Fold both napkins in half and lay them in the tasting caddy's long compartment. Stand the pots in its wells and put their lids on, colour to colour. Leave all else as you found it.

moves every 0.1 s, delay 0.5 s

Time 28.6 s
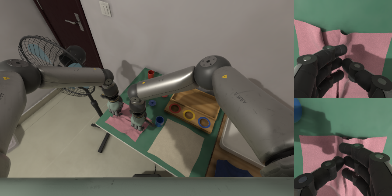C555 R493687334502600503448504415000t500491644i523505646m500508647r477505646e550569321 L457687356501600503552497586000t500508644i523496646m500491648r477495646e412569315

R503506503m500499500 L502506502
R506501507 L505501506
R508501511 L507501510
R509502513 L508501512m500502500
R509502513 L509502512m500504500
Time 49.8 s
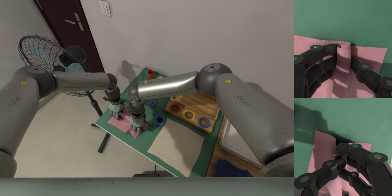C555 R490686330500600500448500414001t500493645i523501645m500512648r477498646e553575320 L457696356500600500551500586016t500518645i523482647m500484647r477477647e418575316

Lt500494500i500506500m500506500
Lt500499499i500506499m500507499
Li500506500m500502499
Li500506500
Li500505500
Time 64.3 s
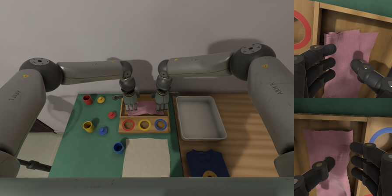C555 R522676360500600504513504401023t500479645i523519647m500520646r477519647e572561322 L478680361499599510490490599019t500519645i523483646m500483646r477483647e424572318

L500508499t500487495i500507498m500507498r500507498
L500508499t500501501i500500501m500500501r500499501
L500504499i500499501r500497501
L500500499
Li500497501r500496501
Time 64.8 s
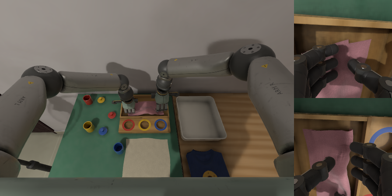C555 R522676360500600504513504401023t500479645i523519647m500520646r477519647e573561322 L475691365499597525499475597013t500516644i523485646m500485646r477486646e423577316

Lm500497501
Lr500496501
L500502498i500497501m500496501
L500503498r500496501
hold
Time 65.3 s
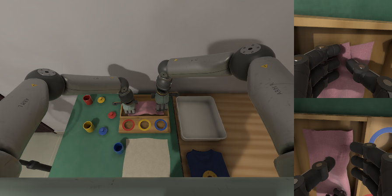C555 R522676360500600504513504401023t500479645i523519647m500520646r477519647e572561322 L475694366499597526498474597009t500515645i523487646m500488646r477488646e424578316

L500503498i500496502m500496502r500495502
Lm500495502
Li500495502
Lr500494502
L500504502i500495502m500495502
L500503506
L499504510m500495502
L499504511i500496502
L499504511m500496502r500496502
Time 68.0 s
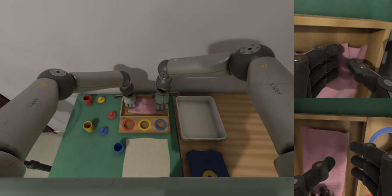C555 R522676360500600504513504401023t500479645i523519647m500520646r477519647e572561322 L475693377499597525498475597011t500515645i523487647m500486647r477487647e431579317

L496502500499508490500t500495498i500503499m500503499r500503499
L498504500500505494500t500489496i500506498m500506498r500506498
L500505499500503497500t500487494i500507497m500507497r500507497
L501505499500501499500t500504502i500499501m500499501r500499501
hold
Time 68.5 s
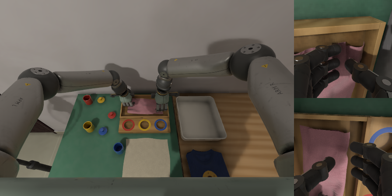C555 R522676360500600504513504401023t500479645i523519647m500520646r477519647e573561322 L473691377520595523509475596007t500512644i523488646m500488646r477488646e419577315

Lt500507503
Li500495502
Li500494503
L500501499i500493503
L500501502
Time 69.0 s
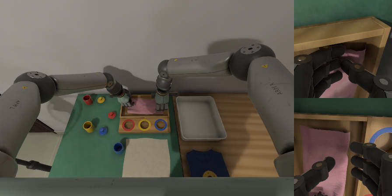C555 R522676360500600504513504401023t500479645i523519647m500520646r477519647e572561322 L473693378527594522512474596001t500509643i523494645m500490646r477491646e417579314

L499501505i500492504
L499501507i500492504
L499502507
L499503507i500493503
L499503505
L499503502i500493503
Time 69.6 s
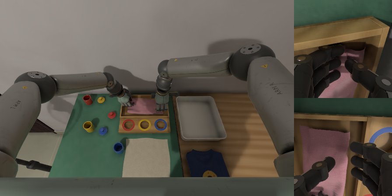C555 R522676360500600504513504401023t500479645i523519647m500520646r477519647e573561322 L473693378527594522512474596005t500512644i523492645m500489647r477490646e417579314

hold
Li500494503
hold
L499501499t500503500i500491503m500497500r500496500
R500499496 L499494498t500507500i500486503m500494500r500493500
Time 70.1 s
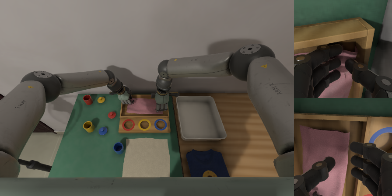C555 R522676360500600504513504401023t500479645i523519647m500520646r477519647e572561322 L473693382527594521512475596005t500512645i523490646m500489647r477490646e421579315

R500499491 L500485494t500509500i500483502m500492500r500491500
R501499484 L502475485i500485501
R501498477 L505469475i500499498m500496500
R501498470 L506470465499499501500i500506498e477478497
R502499466e511498498 L506475458498499502500
R503500464499501500500e510499498 L505486454497498503500
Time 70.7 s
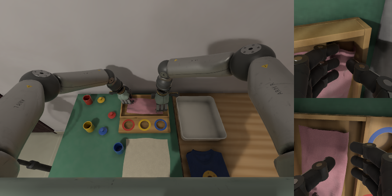C555 R522676358500600504513504401023t500479645i523519647m500520646r477519647e573561321 L472690381527594521512475596015t500517645i523478649m500485647r477484646e418577314

R502499464499502500500e508501498 L505495451496497504500
R502499463499503500500 L505498449495497504500
R502499463 L504498449495497504500
R502499463499502500500 L504499449495497505500
R502499464499502500500 L504499449495497505500
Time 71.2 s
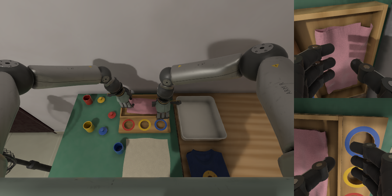C555 R522676344500600504513504401023t500479645i523519647m500520646r477519647e579560321 L475677365524595521511476596023t500521645i523479647m500481647r477481646e407568313

R502499464499502500500 L504499449495498504500e506503502
R502499463499502500500 L504499449495498504500e508501504
R502499463499502500500 L504498450495497505500
R502499463499502500500 L504498449495497505500
R502499464499502500500e497504500 L504499449496497505500
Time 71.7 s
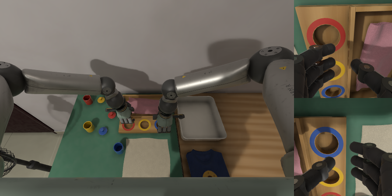C555 R523675325500600503508503400023t500479645i523519647m500520646r477519647e584562319 L477676338516598514507485599023t500521645i523480647m500481647r477480646e403568311

R502499464499502500500 L504499450496497505500
R501499466499502500500 L503499454496497504500
R501499471 L503499461496498504500
R501499479499501500500 L502499471497498503500
R501499487 L502499481498499502500
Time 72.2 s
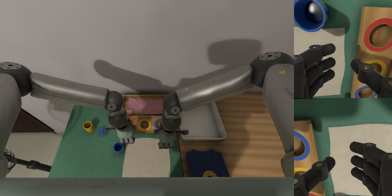C555 R524675305499600501504501400023t500479645i523519647m500520646r477519647e586565318 L478675310507600506503493600023t500521645i523480647m500481647r477480646e407570313

R500500494 L501500492
L500500498
hold
R500499499 L500499499
R500501499 L500502499
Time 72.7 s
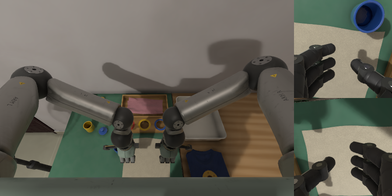C555 R525675290499600500501500400023t500479645i523519647m500520646r477519647e584568319 L480675289500600500499500600023t500521645i523480647m500481647r477480646e418576316

R500509499499500500500 L500509500499500500500
R499520500498500500500 L499519501497500500500e496509496
R499531501496500500500 L498531501496500500500e496514494
R499537501495500500500 L498536502495500500500
R499533500496500500500 L499532502496500499500
R499525500497500500500 L499525501498501499500
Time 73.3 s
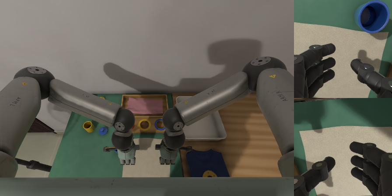C555 R525676289499600500501500400023t500479645i523519647m500520646r477519647e584570318 L480676289500600500499500600023t500521645i523480647m500481647r477480646e418577315

R499518499 L500517499499500500500
R500511497 L501511497
R500505493e497503500 L500505493500500500500
R500502488 L500503487t500501501i500501500
R500502483 L500503483
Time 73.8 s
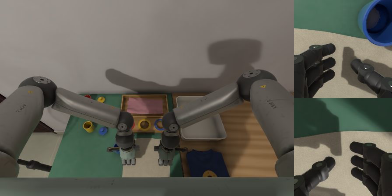C555 R524691290500600493501493400023t500479645i523519647m500520646r477519647e583579315 L479691289500600492499508600023t500521645i523480647m500481647r477480646e417584312

R501502481t500504500 L500504480t500497501
R501503479498500500500t500506500 L500505478t500494500
R501503479t500508499 L499505476t500490499
R501503478t500510499 L499505476t500488499
R502503479t500511498 L499505478t500486498
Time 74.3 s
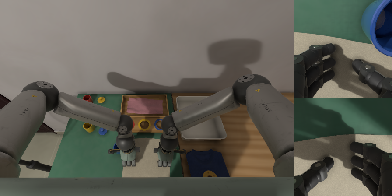C555 R524696288500600493501493400027t500475645i523519647m500520646r477519647e582582315 L479695288500600493499507600027t500525645i523480647m500481647r477480646e418587311

R502503481t500512498 L499505479t500485498
R501503484t500512498 L498506482t500484497
R501503488t500511498 L498505487t500485497
Rt500510498 Lt500485496
Rt500509498 Lt500487497
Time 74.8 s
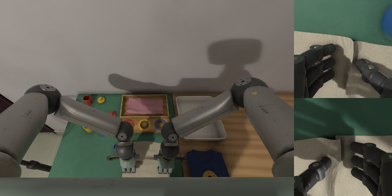C555 R524696281499600493501493400029t500473646i523519647m500520646r477519647e581585314 L480695281500600494499506600031t500529646i523480647m500481647r477480646e418589310

Rt500508498
hold
Rt500505499 L499503495t500495499
Rt500503499 Lt500498499
Lt500501500
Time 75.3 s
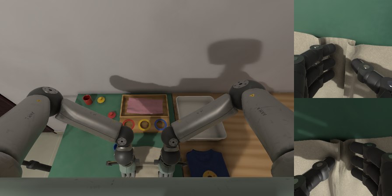C555 R524696276500600493501493400022t500480645i523519647m500520646r477519647e581587313 L480695276500600494499506600021t500519645i523480647m500481647r477480646e419591309

Rt500501500
R500501497t500499500 Lt500501501i500501500m500501500r500501500
R500501497501500500500 L499501496501500500500t500506502i500498500m500497500r500498501
R500500497503500500500t500498500 L500498496503500500500t500511502i500494500m500494500r500494500
R500499498504500500500t500498501 L500497497504500500500t500514502i500493500m500493500e505498502
R500499499504500500500t500498501e500504498 L500498498505500500500t500512501r500495500
R500500499503501500500t500497501e503506496 L500501499504500500500t500506500m500498500
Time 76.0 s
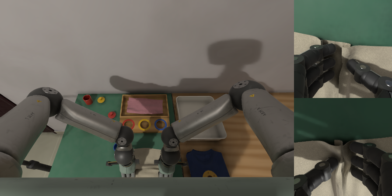C555 R524696276500600492501492400019t500483644i523519647m500520646r477519647e581587313 L480696276500600492499508600016t500515643i523481647m500481647r477480646e419591309

R501501499503501500500e505508494 L500502499t500502500
R500500499502500500500e504506496 L500502499
L499503499t500499500
hold
R500500500
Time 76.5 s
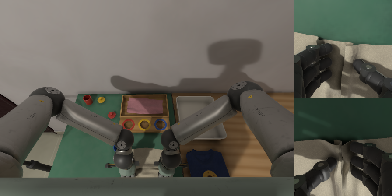C555 R524696276500600498501498400021t500481645i523519647m500520646r477519647e581589312 L480695275500600499499501600036t500527645i523474647m500474647r477475647e421592309

L499503500501500501500
hold
Rt500499500 Lr500499500
Rr500499500 Lt500499500
Rt500503500i500497500m500497500r500496500 Lt500496500i500504500m500503500r500503500
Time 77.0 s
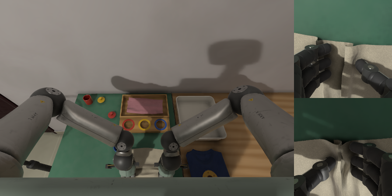C555 R524696276500600500501500400022t500480645i523519646m500520646r477519647e581591311 L479695275500600499499501600036t500528645i523474646m500474646r477475646e420592310

Rt500505500i500495500m500495500r500495500 L499502500t500495500i500505500m500505500r500504500
R500501499r500495500
Rt500505500i500495500m500495500r500494500 Lt500494500i500505500m500505500r500504500
R500501500t500505500i500495500m500495500r500494500 Lt500494500i500501500m500505500r500504501
Rt500505500i500500499m500495500r500494500 Lt500494500m500505500r500504501
Rt500505500m500495500r500494500 Lt500494500m500502500r500505500
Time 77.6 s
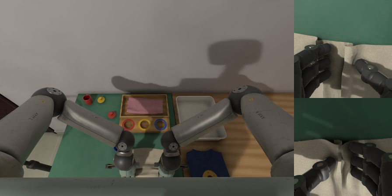C555 R524696276500600500501500400020t500480645i523519647m500519646r477517647e581590312 L479695275500600499499501600035t500527645i523474647m500474647r477475646e421592310

Rt500506500m500495500r500494500 Lt500494500m500500499r500506500
Ri500501501m500494500r500494500 L499502501501500500500t500494500r500501500
Rt500501499m500498499r500494499 Lt500493500
Rt500504499m500497499r500498499 Lt500494499
Rt500507497i500497499m500495498r500497498 Lt500493499
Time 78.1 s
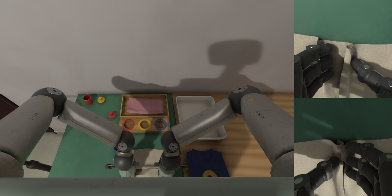C554 R524696276500600500501500400008t500486645i523516646m500512647r477509647e581590312 L480695275500600499499501600025t500520645i523476647m500478647r477480647e421592310

Rt500511496i500495499m500494498r500496498 Lt500493499
Ri500495498m500494498r500496498 Lt500494500m500499501r500501500
Lt500495500
Lt500495500
Rr500497499 Lt500494500
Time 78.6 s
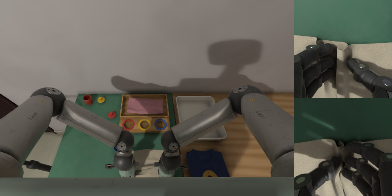C555 R524696276500600500501500400004t500488645i523517647m500510647r477504647e581590312 L479695275500600500499500600019t500514645i523476647m500478646r477478647e421592310

hold
Lt500496498i500502499m500503499r500503499
Lt500494497i500505499m500505499r500506499
Lt500491495i500506499m500507498r500507498
hold
Lm500505499
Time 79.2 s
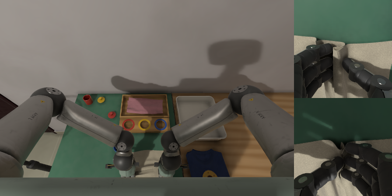C555 R524696276500600500501500400000t500492644i523513645m500510647r477502646e581590312 L479695275500600500499500600013t500507646i523476647m500476647r477478647e421592310

hold
hold
hold
hold
Rr500498499
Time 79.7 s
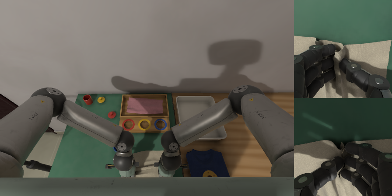C555 R524696276499600500501500400000t500492644i523513645m500510647r477502646e582590312 L479695275500600500499500600006t500502643i523481646m500478646r477483646e421592310

Li500501500
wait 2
R500495499 L500495500
R499488499 L500488500m500505499
R499483499 L501483499r500501500
R499481499 L502481499
R499483498 L502483498
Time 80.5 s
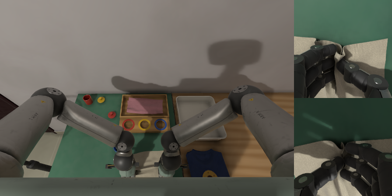C555 R524696276499600500501500400000t500493644i523513645m500510647r477501645e582590312 L479695275500600500499500600002t500499642i523482646m500479646r477485645e421592310

R499486498 L501486499
R500492499 L500492499
hold
Rm500493497 L500500499
hold
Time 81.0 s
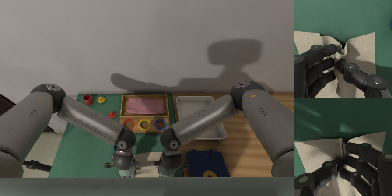C555 R524688276499600500501500400000t500494644i523513645m500510647r477500645e581586313 L480687275500600500499500600000t500498642i523482646m500481646r477485645e422588312

hold
hold
R499500499
R498500499 L501500499
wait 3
R500492499 L500492499
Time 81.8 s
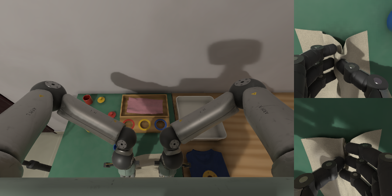C555 R524686276500600500501500400000t500494644i523512645m500510647r477500645e580585314 L480685275500600500499500600000t500498642i523482646m500481646r477485645e422587312

R500484499 L500484499
R500474500 L501475500e506479510
R500467501e494475511 L501467502e512464516
R500463505e489462515 L501462505e512456517
R500461508e491456514 L501461508e509451515
R500463511e497456510 L501462511e502455509
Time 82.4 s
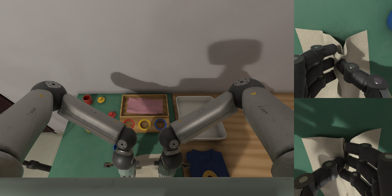C555 R523684276499600500501500400000t500494644i523512645m500510647r477499645e580584315 L480683275500600500499500600000t500498642i523482646m500481646r477485645e423586313

R500467512e499455507 L500467512e494464504
R500475509e500465504 L500476509e493472502
R499484506 L500484506e497478502
R500493503 L501492503e499487501
L501497501500500500500
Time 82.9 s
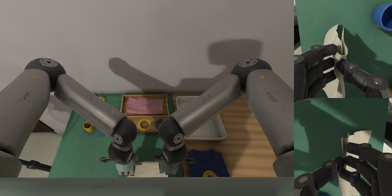C555 R523665279499600500501500400000t500494644i523512645m500510647r477499645e576564321 L480665278500600500500500600000t500498642i523482646m500481646r477485645e428563321

R500500499
hold
hold
hold
hold
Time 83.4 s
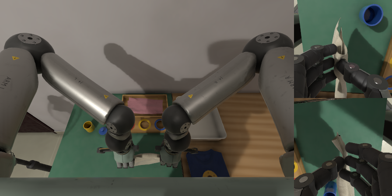C555 R523656283499600500500500400000t500494644i523512645m500510647r477499645e577554322 L480656283499600500499500600000t500498642i523482646m500481646r477485645e427554321

hold
R500499508 L500500508
R499499519 L499499519
R497499532 L498499532
R497499542500499500500 L497499542
